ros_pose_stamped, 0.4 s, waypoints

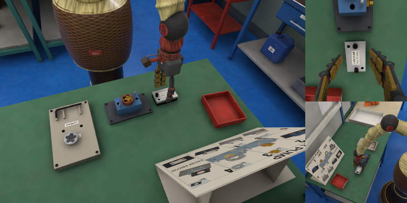R 481 294 52, 1 1 -100, -96 -27 -1, 72. Base. Camera 953 166 619, -59 11 -80, 11 99 5
pose: {position: {x: 0.4808, y: 0.2942, z: 0.0515}, orientation: {x: -0.796, y: 0.605, z: -0.001, w: 0.005}}
gripper: {position: 0.0723}
base: {forward: 0.0000, left: 0.0000, turn_left: 0.000}

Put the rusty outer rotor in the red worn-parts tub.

pose: {position: {x: 0.4963, y: 0.2388, z: 0.1035}, orientation: {x: -0.796, y: 0.605, z: -0.001, w: 0.004}}
gripper: {position: 0.0623}
base: {forward: -0.0001, left: -0.0001, turn_left: 0.000}
